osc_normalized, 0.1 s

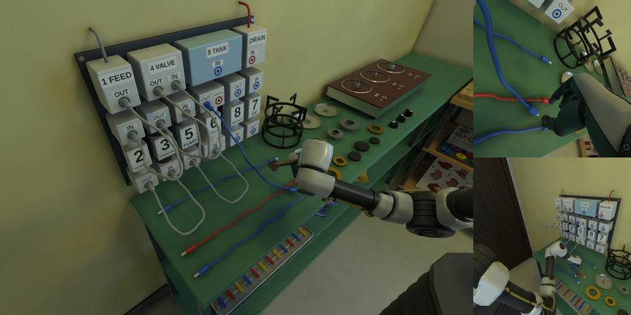R 378 -445 865, -16 -5 -99, 35 -94 -1, 13, tips 15 28 124, 15 66 125, 7 44 75, -10 40 66, -22 39 60. Base. Camera 436 169 1481, 17 -72 -67, -97 -24 1

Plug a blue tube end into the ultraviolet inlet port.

[0.000, 0.000, 0.000, 0.000, 0.000, 0.000, 0.74, 0.000, 0.000, 0.000, 0.000, 0.000, 0.000, 0.000, 0.000, 0.000, 0.000, 0.000, 0.000, 0.000, 0.000, 0.000, 0.000, 0.000, 0.000]
